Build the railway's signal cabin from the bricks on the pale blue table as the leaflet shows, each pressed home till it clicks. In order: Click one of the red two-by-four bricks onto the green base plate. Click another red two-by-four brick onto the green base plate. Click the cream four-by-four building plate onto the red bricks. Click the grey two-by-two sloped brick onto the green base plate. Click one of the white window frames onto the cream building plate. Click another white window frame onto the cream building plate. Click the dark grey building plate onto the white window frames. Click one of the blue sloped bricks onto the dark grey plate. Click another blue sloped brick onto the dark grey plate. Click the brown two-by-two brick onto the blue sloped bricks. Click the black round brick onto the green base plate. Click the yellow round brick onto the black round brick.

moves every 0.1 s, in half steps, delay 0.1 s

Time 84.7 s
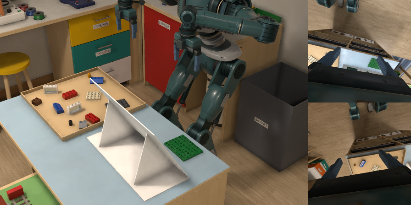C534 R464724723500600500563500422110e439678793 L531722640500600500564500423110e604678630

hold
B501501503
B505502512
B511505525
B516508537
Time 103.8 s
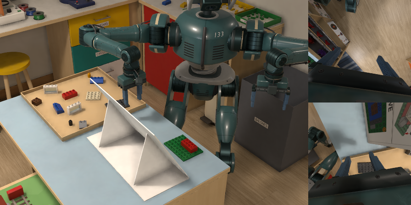C534 R470758631500600499419500441062e423709690 L610748601500600500599500483110e672704641

R404498560
R405498556502498502500
R405498554
R402500552502500500500
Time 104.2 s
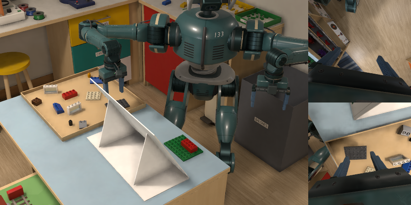C534 R449757643500600499419500441062e421714713 L610748601500600500599500483110e672704641

R398500549
R398500547
R401500546
R401500546e513514543
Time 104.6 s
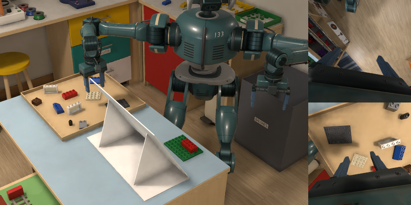C534 R427757654501600500419500441062e423717728 L610748601500600500599500483110e672704641

R399500545500498500500e512514537
R405502542e509512528
R414506540
R434516531502500502500
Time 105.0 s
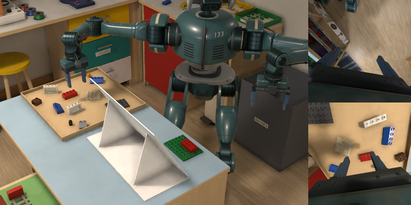C534 R408757662501600500420501440062e425719733 L610748601500600500599500483110e672704641

R456524519
R478522508
R491514503
hold
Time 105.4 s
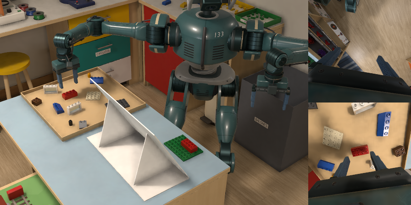C534 R400762666500600500420500440062e426719736 L610748601500600500599500483110e672704641

R500504500
hold
hold
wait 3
R500524500
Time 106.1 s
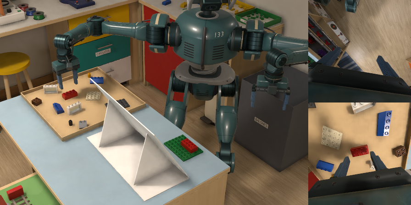C534 R400762666500600500420500440062e426719736 L610748601500600500599500483110e672704641

R498546500
R498546502
R498534502
R500518500
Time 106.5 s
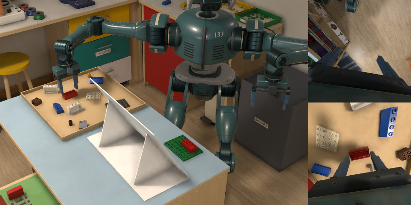C534 R400770666500600500420500440062e426719737 L610748601500600500599500483110e672704641

hold
hold
R500500500500498500460
R500500500500498500460
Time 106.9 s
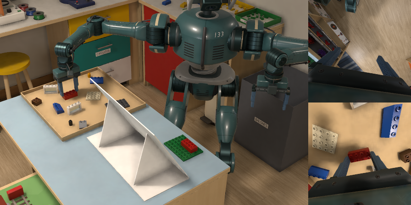C534 R400772666500600500420500440062e426719737 L610748601500600500599500483110e672704641

R500500500500500500460
R500500500500500500490
R500500500500500500490
R500500500500500500490
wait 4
R500474500
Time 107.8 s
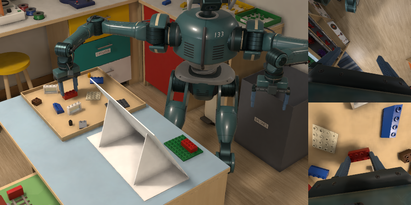C534 R400772666500600500420500440056e426719737 L610748601500600500599500483110e672704641

R502446498500502500500e499504496
R515424495500506500500e496508487
R531416485500512500500e493498483
R558440470500522500500e492492476
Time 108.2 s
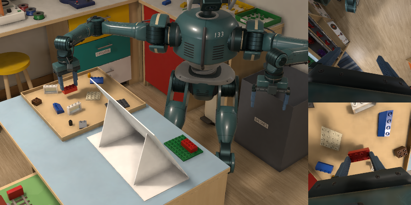C534 R402759665500600500418500442056e425720735 L610748601500600500599500483110e672704641

R585472458500528498500e491492472
R596492450500530498500e490492466
R598500450500530500500
R598500450500532500500
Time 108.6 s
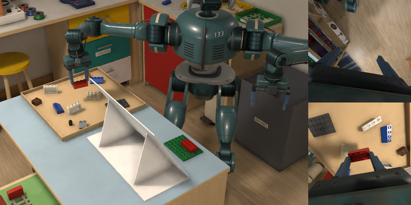C534 R420753656500600500408500460056e423718727 L610748601500600500599500483110e672704641

R598500450500532498500
R598500448500530498500
R596500448498530498500
R595500446498532500500
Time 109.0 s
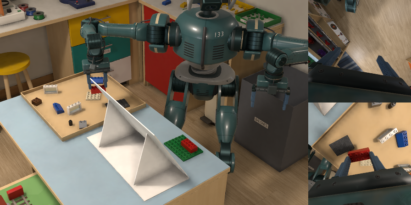C534 R441753645500600500402500482056e421714713 L610748601500600500599500483110e672704641

R595500442500532500500
R594502439500532498500
R590502437498532498500e517476403
R589500434498530500500e525472401
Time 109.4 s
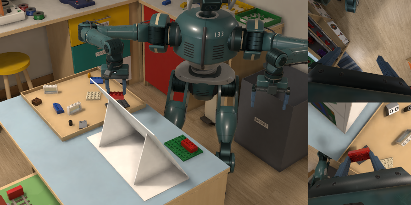C534 R462753632500600500400500506056e423709692 L610748601500600500599500483110e672704641

R587498432500530500500e534476398
R583500429500532500500e542482400
R582500427498532500500e549484405
R580500425498530500500e557486408
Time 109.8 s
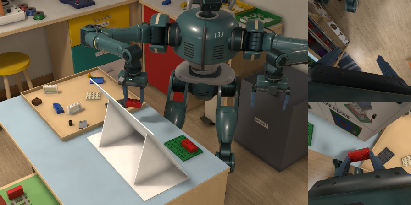C534 R480753617500600500404499529056e432705670 L610748601500600500599500483110e672704641

R579500422498530500500e564486414
R577502420498532500500
R573500419498532500500
R571502419500530500500
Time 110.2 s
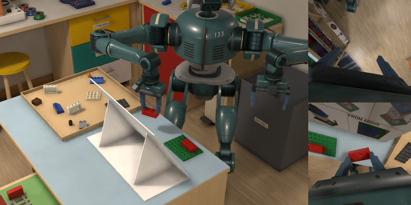C534 R496753602499600500412500548056e443703656 L610748601500600500599500483110e672704641

R571502417500530500500
R569500419498530500500
R566500424498528500500
R558504433498524500500
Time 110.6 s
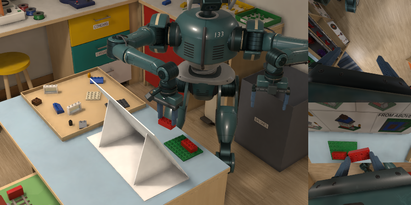C534 R513753582499600500427499569056e468702639 L610748601500600500599500483110e672704641

R549512442498522500500
R534524455498520500500
R524534468498516500500
R511538482500512500500
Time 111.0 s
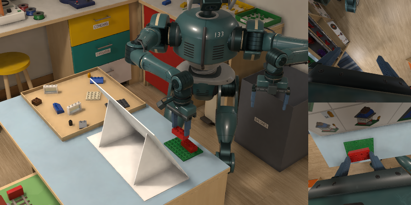C534 R523757571500600500439500580056e482706633 L610748601500600500599500483110e672704641

R503532492500506500500
R500522498
R498512500498502500500
R498506500
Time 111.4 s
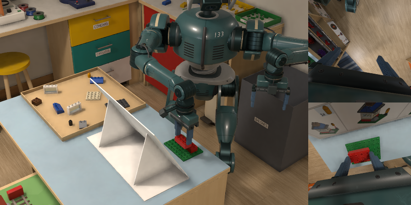C534 R525763570500600500443500582056e483708633 L610748601500600500599500483110e672704641

R498504500
hold
hold
hold
